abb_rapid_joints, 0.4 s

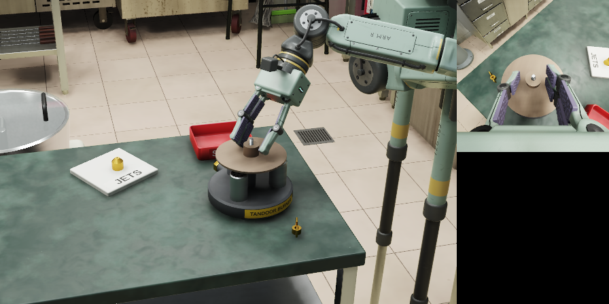R joints -115 107 63 132 102 78 -68, 576 335 127, 52 50 -69, 69 -72 0, 48. Torso joints 547. Base. Camera 784 1562 803, -11 -86 -49, -99 13 0
MoveAbsJ [-115.5,106.9,63.3,131.9,101.7,78.3,-68.2], vmax, fine, tool0;
g_MoveTo 48.4;
Set_torso [546.6];
Set_base [0.0,0.0,0.0];

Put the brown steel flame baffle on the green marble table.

MoveAbsJ [-115.5,106.9,63.3,131.9,101.6,78.3,-68.2], vmax, fine, tool0;
g_MoveTo 8.3;
